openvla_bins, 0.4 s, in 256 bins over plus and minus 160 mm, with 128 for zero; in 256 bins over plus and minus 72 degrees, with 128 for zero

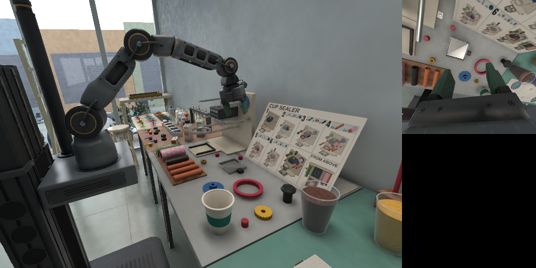R 155 -97 822, 27 92 29, 82 -6 -57, 65. Base. Camera 452, -7 -95 -32

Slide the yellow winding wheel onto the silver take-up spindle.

141 186 79 104 114 130 176 128 128 128
